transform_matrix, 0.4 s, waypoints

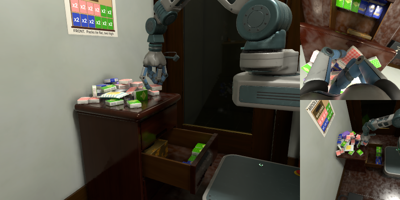R 539 22 640, 13 -7 -99, 49 87 0, 38, tips 0 -28 158, -23 0 97, 0 29 158, 15 0 129. Base. Camera 45 853 793, 52 -83 -23, -85 -52 -4
matrix: -0.863 0.489 0.128 0.539 0.484 0.872 -0.069 0.022 -0.146 0.002 -0.989 0.640; gripper: 0.038; thumb: 0.000 -0.028 0.158; index: -0.023 0.000 0.097; middle: 0.000 0.029 0.158; ring: 0.015 0.000 0.129
base: 0.000 0.000 0.000

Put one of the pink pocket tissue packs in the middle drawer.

matrix: -0.864 0.488 0.124 0.537 0.483 0.873 -0.069 0.022 -0.142 0.000 -0.990 0.644; gripper: 0.034; thumb: 0.000 -0.026 0.157; index: -0.024 0.000 0.098; middle: 0.000 0.026 0.158; ring: 0.017 0.000 0.127
